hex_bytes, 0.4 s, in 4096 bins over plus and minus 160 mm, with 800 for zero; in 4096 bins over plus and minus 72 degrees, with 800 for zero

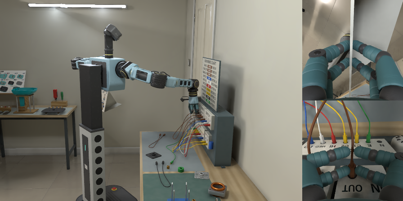R 307 490 1844, 8 100 0, -3 0 100, 4, tips 19 -11 108, 19 10 108, -19 12 108, -19 -12 108. L -468 353 2551, -20 97 -15, 77 25 58, 0, tips 19 4 129, 19 -9 129, -19 -9 130, -19 3 129. Base. Camera 713, 0 21 98, 100 -1 0

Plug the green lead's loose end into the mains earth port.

9F87F166A800800800CB78007C180380084B7FE8008438018007B3802800800800800800800FFF800800800800800800800800800800800800800800800
